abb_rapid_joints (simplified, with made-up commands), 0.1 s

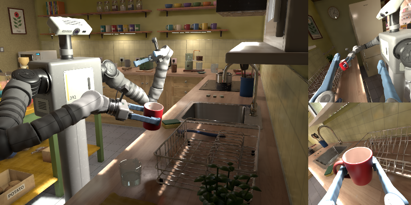R joints 58 46 -62 129 -151 48 33, 537 5 178, 58 75 -32, 73 -65 -20, 75. L joints 24 42 45 122 -80 121 -79, 278 310 379, 10 -99 -7, -91 -6 -41, 124. Camera 1104 -815 492, -55 80 -25, 83 56 -1
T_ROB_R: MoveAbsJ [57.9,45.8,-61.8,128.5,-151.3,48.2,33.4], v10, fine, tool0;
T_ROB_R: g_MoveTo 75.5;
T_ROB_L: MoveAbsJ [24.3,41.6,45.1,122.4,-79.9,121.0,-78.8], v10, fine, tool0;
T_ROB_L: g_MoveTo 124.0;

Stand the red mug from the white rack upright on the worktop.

T_ROB_R: MoveAbsJ [53.0,48.2,-67.2,125.7,-149.9,32.7,26.0], v300, fine, tool0;
T_ROB_R: g_MoveTo 65.6;
